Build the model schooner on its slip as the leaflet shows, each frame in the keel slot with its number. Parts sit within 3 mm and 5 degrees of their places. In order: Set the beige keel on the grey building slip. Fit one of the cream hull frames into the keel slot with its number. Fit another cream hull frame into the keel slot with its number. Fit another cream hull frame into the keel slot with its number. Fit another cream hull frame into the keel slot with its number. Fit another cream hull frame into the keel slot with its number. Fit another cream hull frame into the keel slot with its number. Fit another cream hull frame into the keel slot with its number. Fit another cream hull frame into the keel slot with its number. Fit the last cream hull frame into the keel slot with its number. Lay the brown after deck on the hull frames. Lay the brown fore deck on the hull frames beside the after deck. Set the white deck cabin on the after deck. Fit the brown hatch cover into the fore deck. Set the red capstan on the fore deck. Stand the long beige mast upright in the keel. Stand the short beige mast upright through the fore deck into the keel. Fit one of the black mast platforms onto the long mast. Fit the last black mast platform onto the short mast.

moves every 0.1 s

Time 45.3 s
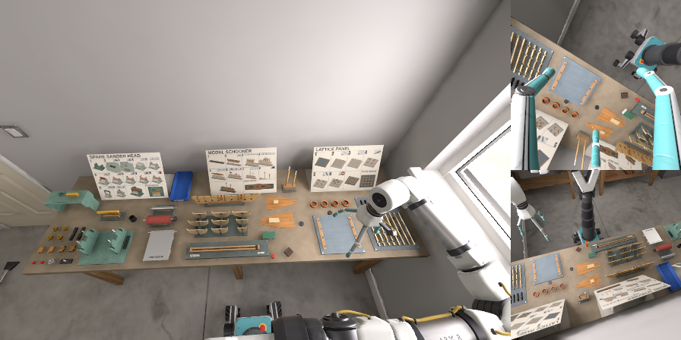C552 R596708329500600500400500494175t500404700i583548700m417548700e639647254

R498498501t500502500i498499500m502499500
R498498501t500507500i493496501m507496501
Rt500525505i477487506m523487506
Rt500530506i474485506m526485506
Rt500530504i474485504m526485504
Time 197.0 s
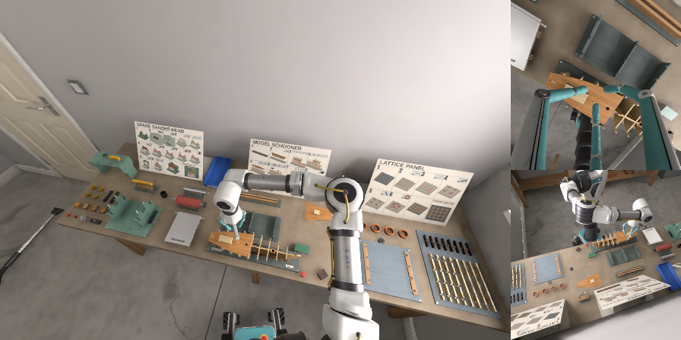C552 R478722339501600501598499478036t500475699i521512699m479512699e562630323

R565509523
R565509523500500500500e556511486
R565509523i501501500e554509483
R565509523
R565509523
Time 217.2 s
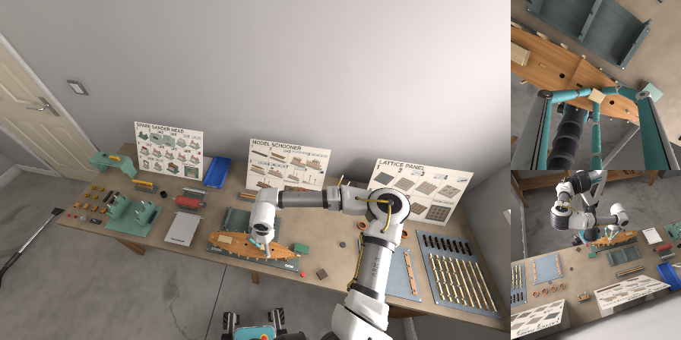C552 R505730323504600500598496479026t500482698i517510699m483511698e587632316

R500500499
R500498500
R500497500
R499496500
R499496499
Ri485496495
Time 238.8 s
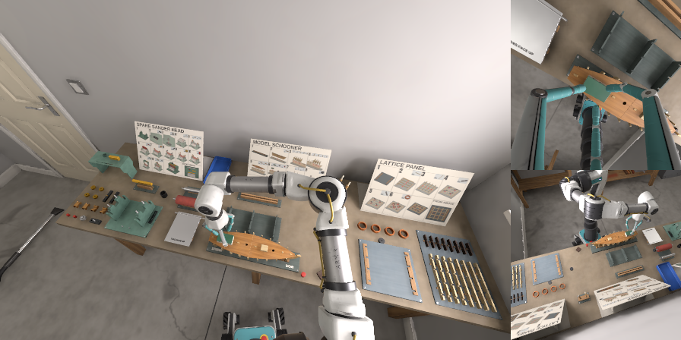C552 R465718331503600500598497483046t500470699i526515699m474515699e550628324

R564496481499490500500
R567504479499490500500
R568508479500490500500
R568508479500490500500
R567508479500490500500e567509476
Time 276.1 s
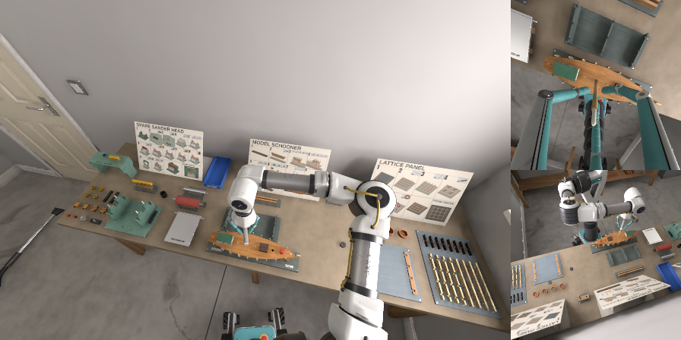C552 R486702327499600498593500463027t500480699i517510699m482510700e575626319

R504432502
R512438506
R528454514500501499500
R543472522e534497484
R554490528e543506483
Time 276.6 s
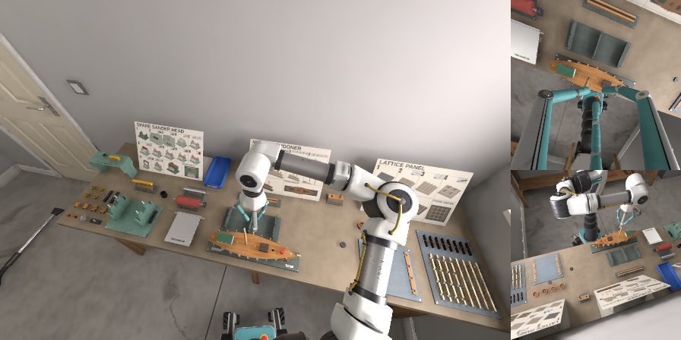C552 R497682333499600498592500462027t500480699i517510699m482510700e582618313

R558500531501501500500
R559506531
R558507530501502499500
R558507531
R558507531
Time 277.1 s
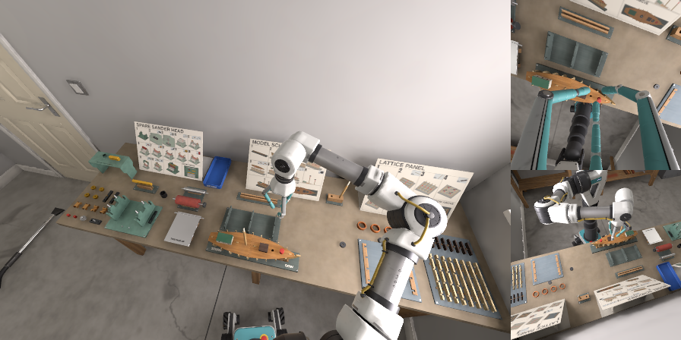C552 R521684346499600499592501460027t500480699i517510699m482510700e598624306

R558508531e530514483
R559508531501501499500
R558507531
R558507530501502499500
R558507531
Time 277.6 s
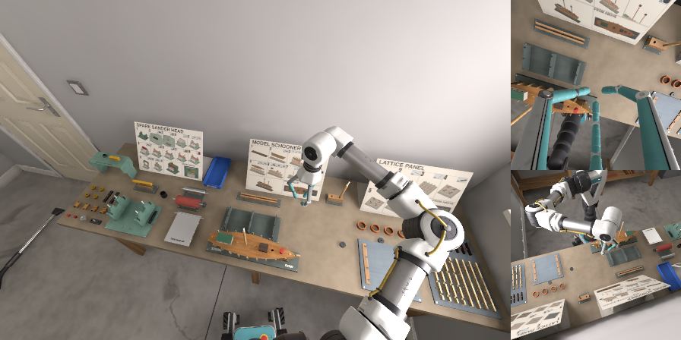C552 R546688360499600499591501459027t500480699i517510699m482510700e609630300

R559507531
R559507531e512509491
R559507531501501499500e509507493
R558506531
R558506530501502499500
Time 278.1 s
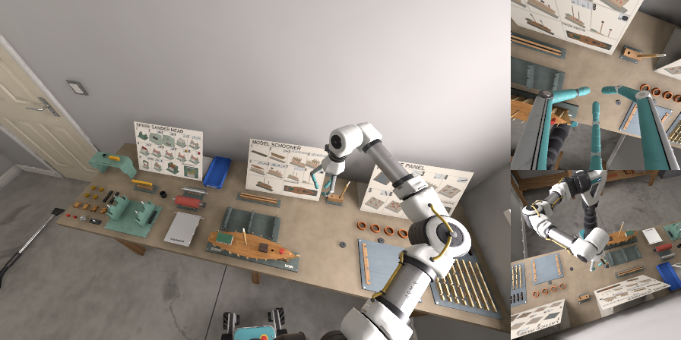C552 R571691374499600499590500457027t500480699i517510699m482510700e613634297

R558507530
R559507531
R559507531501501499500
R558507531
R557507530502501499500
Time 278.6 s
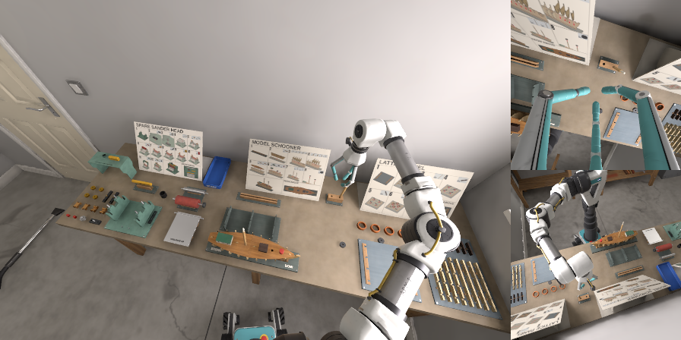C552 R596695387499600499590501456027t500480699i517510699m482510700e611637300

R555511528
R544521522502501499500
R530529515501501499500
R516524508
hold
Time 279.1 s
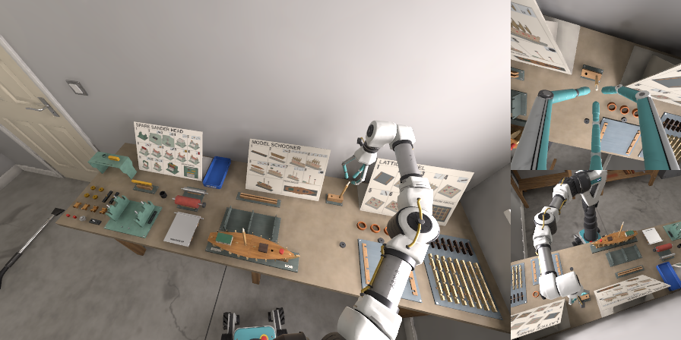C552 R612704395499600500589501455027t500480699i517510699m482510700e605641306

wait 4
R498498498
hold
hold
R498498498
hold
hold
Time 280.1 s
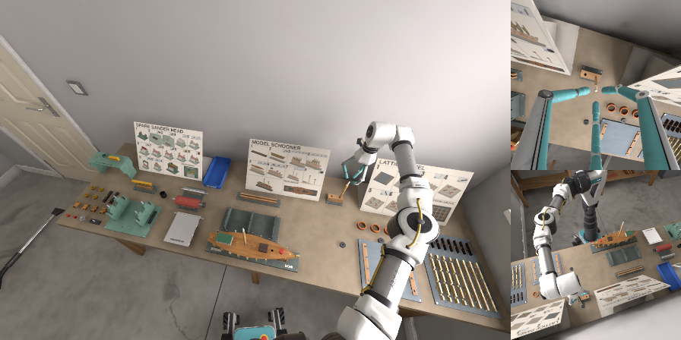C552 R612705396500600500589500455027t500480699i517510699m482510700e605642306

hold
R498515498
R498533498
R499552498
R499562498
R499566498e502530502
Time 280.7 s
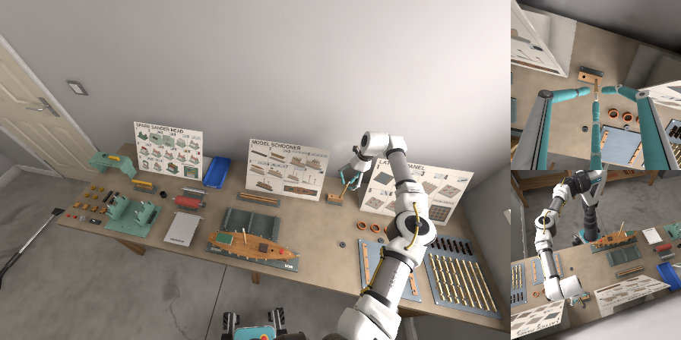C552 R612716396500600500589500455027t500480699i517510699m482510700e607648305

R498564498
R499545498
R498524498
hold
hold
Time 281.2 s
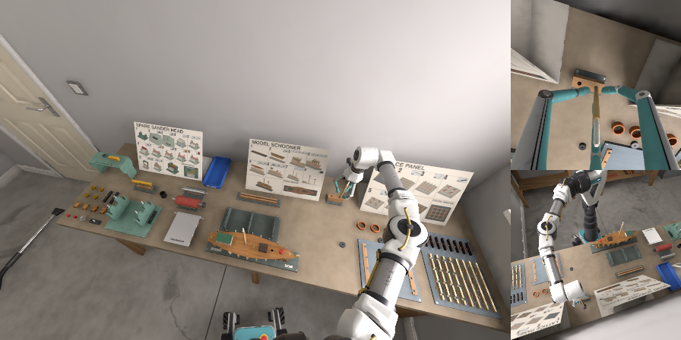C552 R611737396500600500589500455027t500480699i517510699m482510700e608656306

hold
R499498499t500503501i497498501m504498501
hold
Rt500504501i496498501m504497501
Rt500506500i495497500m505497500
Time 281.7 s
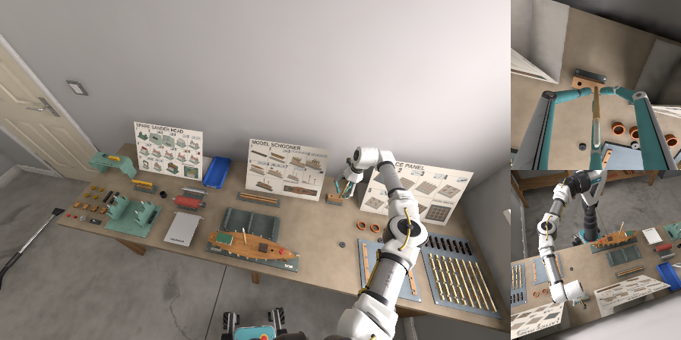C552 R611737396500600500589501455018t500484701i514508700m486508701e608656306

R499498498t500506499i495497499m506496499
Rt500506499i495497499m505497499
hold
Ri497499500
Rt500504500i496498500m503499499
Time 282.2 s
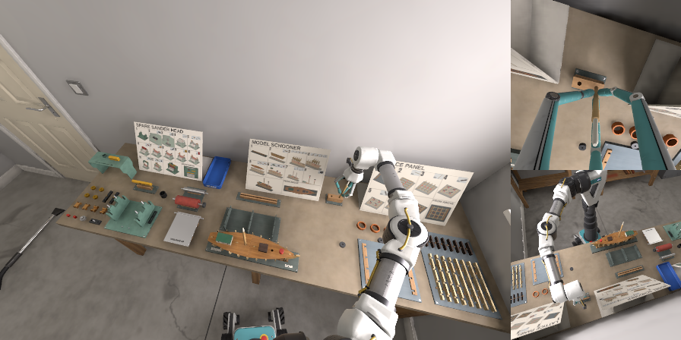C552 R611737396500600500589500455008t500490700i509506700m491505700e608656306

Rt500505499i495497499m504498498
Rt500505499i494496499m505497498
Rt500505497i494495497m506496497
Rt500504498i494494497m507495497
hold
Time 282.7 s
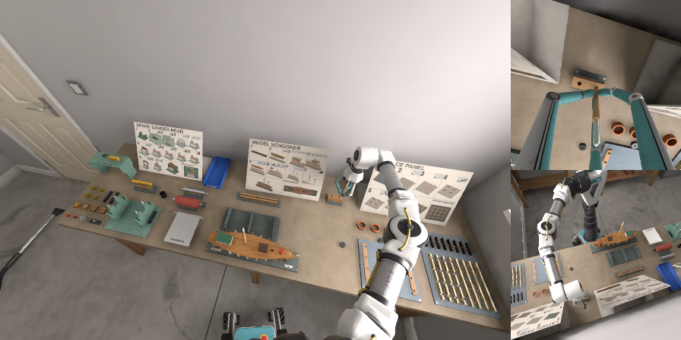C552 R612737396500600500589500455006t500491700i509505700m492504699e608656306

R499492498
R499480498
R498467498
R498458498
R488460490
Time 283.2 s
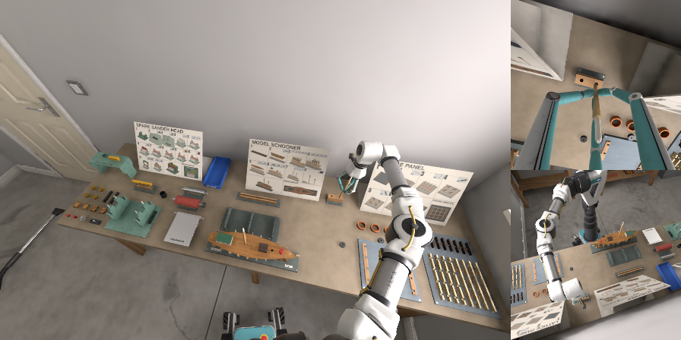C552 R611727396500600501589501455006t500490700i509504700m492504699e608652305

R472468478
R457477466
R449484459500499500500
R445487457e520491477
R445489456499498500500
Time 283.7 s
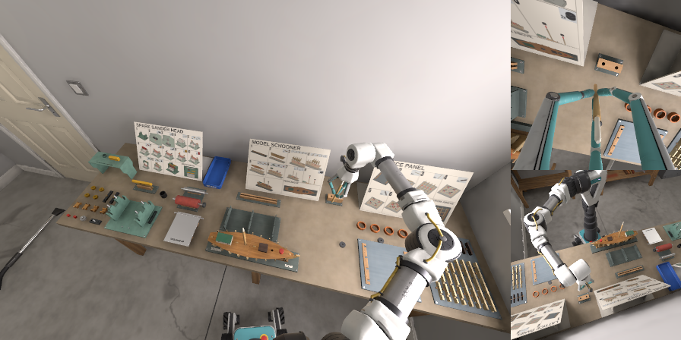C552 R593719382500600501590500456006t500490700i509504700m492504699e617647296

R444489456
R444490455
R444489456499499501500
R444489456
R444489456499498501500
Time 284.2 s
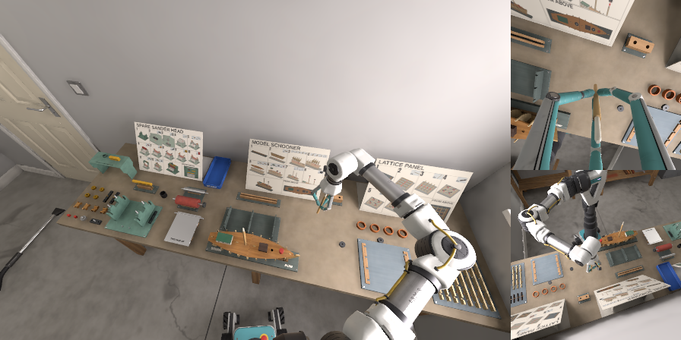C552 R572716366500600501590500457006t500490700i509504700m492504699e621645291

R445489456e498493500
R445489457
R445489457499499500500
R444489457499498500500
R444489456
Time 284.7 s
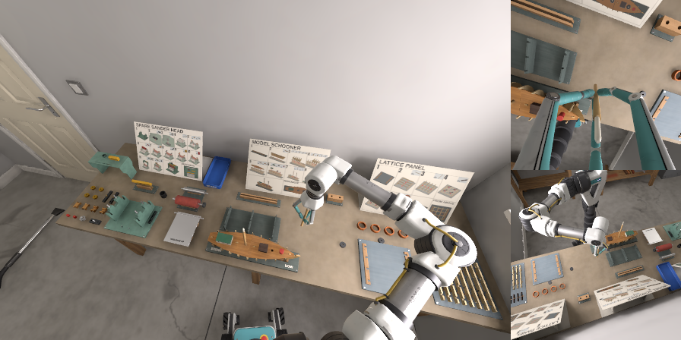C552 R547710346501600501591500459006t500490700i509504700m492504699e619640292

R445489456
R445489456500499501500e483488515
R445489457500498501500e479485517
R444489456e475483519
R449495460
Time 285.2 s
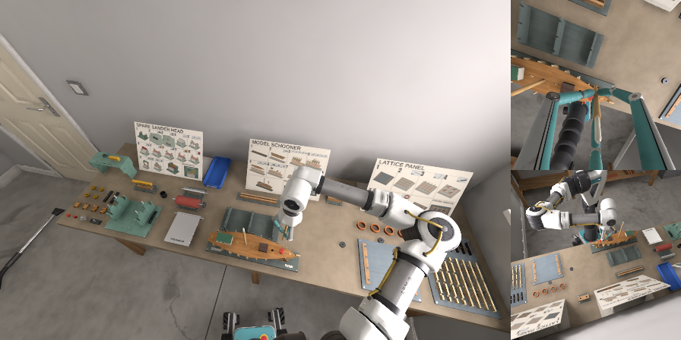C552 R524706328500600501592500461006t500490700i509504700m492504699e610634300

R457505466499499500500
R469510475
R483508485
hold
hold
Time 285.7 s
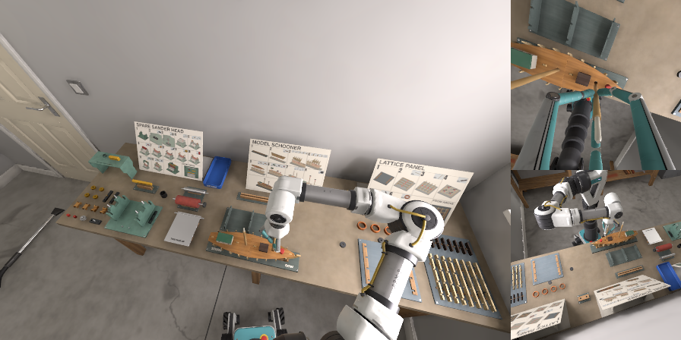C552 R515709320500600500592500462006t500490700i509504700m492504699e602632307

hold
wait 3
R499500499
R500500500
hold
hold
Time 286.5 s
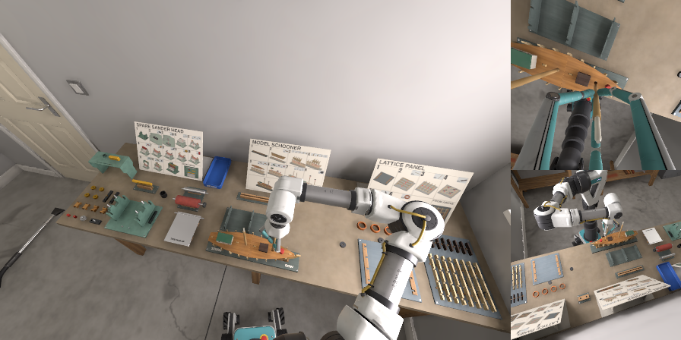C552 R515709321500600500592500462006t500490700i509504700m492504699e602633306

R499499499
hold
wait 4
R498505498502499499500
R498510497504499499500
R498513497
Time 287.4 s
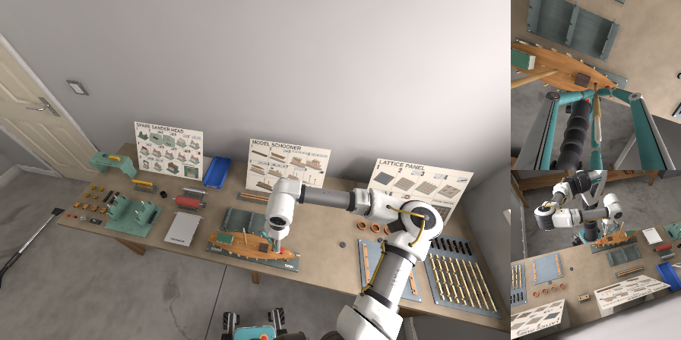C552 R515712320501600503593500462006t500490700i509504700m492504699e602633307

R499511498
R499509499
R499507499
hold
hold
